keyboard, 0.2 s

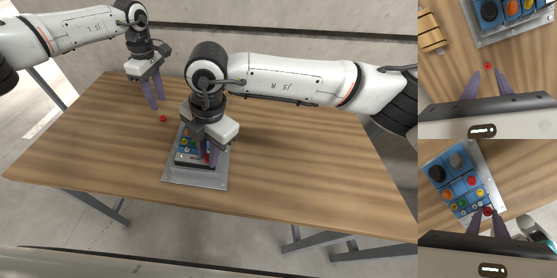R -2 396 248, 0 100 0, 72 0 -69, 30. L -184 392 482, 1 100 0, -32 0 -95, 43. Base. Head 5 52. Camera 482, 0 78 62, 100 0 0

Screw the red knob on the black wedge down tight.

R> d1 s1 q22 z12
